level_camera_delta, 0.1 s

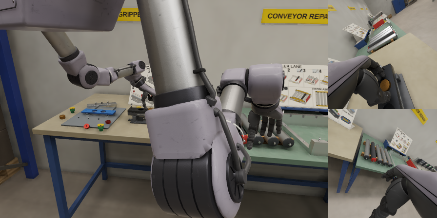R 285 278 539, 0 100 0, 60 0 80, 96, tips 15 -12 123, 26 105 124, 5 106 125, -16 106 122, -40 102 103. L -65 359 1039, 0 100 -2, -99 0 -15, 39, tips 15 -20 124, 23 -74 125, 5 -74 125, -12 -41 61, -27 -39 56. Base. Camera 444, 1 33 94, 100 -2 0

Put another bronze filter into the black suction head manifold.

R500500500t500500500i500500500m500500500r500500500l500500500 L498489500500499500502t500501500i500499500m500499500r500501504l500501503 B500500500
